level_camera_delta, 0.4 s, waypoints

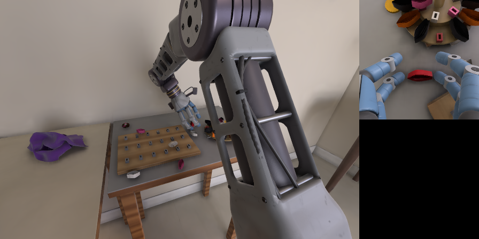R 68 318 578, 56 82 -6, -15 4 -99, 52, tips 18 -34 146, 18 34 146, -18 33 147, -18 -34 146. Base. Head -19 28. Camera 344, 0 47 88, 100 0 0

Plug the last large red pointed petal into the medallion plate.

R497500501497501484501t500500500i500500500m500500500r500500500 B500500500
